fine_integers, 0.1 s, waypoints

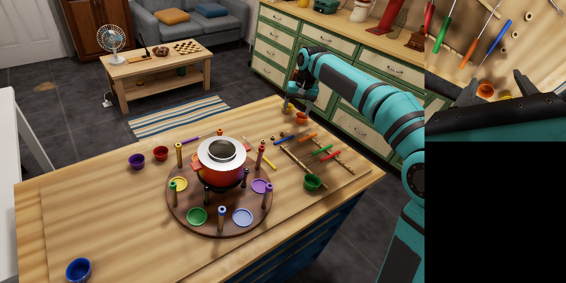R 721 -289 115, 0 1 -100, 71 71 1, 77. Camera 223 486 726, 59 -43 -68, -57 -82 3
72089,-28855,11493,-12041,-28954,-189,7694

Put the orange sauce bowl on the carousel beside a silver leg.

72908,-33492,10180,-12072,-29040,-54,7694
